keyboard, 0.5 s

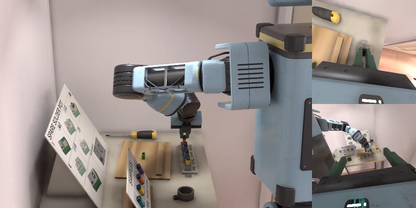R 550 603 1672, -99 10 3, 2 -7 100, 110. L 113 889 1757, -1 87 49, 100 -1 3, 11. Base. Camera 955, 0 40 92, 100 -1 0

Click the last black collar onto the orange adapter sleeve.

L> f6 s1 z13
